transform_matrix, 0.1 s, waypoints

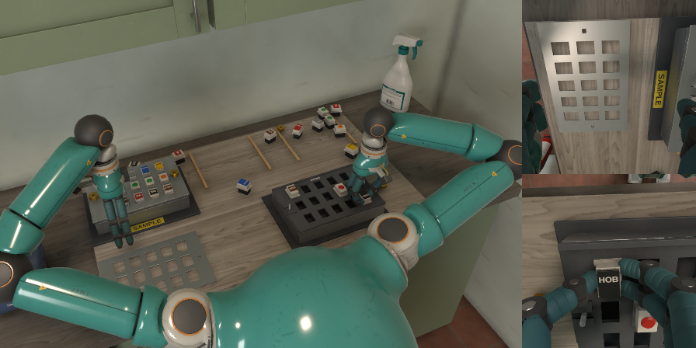R 309 -308 988, 1 2 -100, -1 100 2, 16, tips 0 -17 144, 12 16 145, -12 16 145. L 394 291 1091, 0 0 -100, 100 -9 0, 126, tips 0 76 146, 12 -74 147, -12 -74 147. Base. Camera -437 275 1880, 70 -28 -66, -39 -92 -3
right matrix: -1.000 -0.010 0.014 0.309 -0.009 1.000 0.017 -0.308 -0.014 0.017 -1.000 0.988; gripper: 0.016; thumb: 0.000 -0.017 0.144; index: 0.012 0.016 0.145; middle: -0.012 0.016 0.145
left matrix: 0.088 0.996 0.003 0.394 0.996 -0.088 0.003 0.291 0.004 0.003 -1.000 1.091; gripper: 0.126; thumb: 0.000 0.076 0.146; index: 0.012 -0.074 0.147; middle: -0.012 -0.074 0.147
base: 0.000 0.000 0.000

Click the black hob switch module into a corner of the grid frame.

right matrix: -1.000 -0.012 0.003 0.308 -0.012 1.000 0.009 -0.309 -0.003 0.009 -1.000 0.974; gripper: 0.001; thumb: 0.000 0.001 0.137; index: 0.012 0.003 0.141; middle: -0.012 0.003 0.141
left matrix: 0.087 0.996 0.004 0.396 0.996 -0.087 0.009 0.289 0.009 0.003 -1.000 1.091
